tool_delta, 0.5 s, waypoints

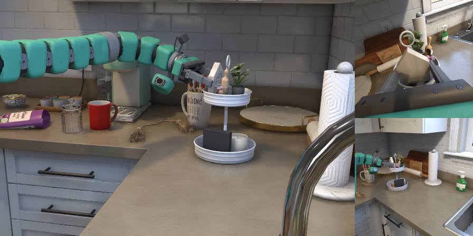R 114 199 1188, 81 31 -50, -53 0 -85, 73. Camera 424, 0 26 97, 100 -1 0

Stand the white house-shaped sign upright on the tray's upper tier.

R497499500500499500537
